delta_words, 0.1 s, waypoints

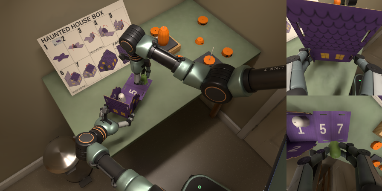R -34 777 536, 11 99 0, 37 -4 93, 22, tips 0 -20 145, 12 19 146, -12 19 146. L -130 825 403, 37 52 77, 91 -6 -40, 93, tips 0 52 146, 12 -58 147, -12 -58 147. Base. Camera 931, -4 86 50, 100 4 0

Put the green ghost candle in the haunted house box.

R left 48 down 23 near 58 cw 2 tipright 1 close 14t500513495i500489496m500490497 L near 1 tipaway 0 close 15t500483500i500509501m500519501 B500500500
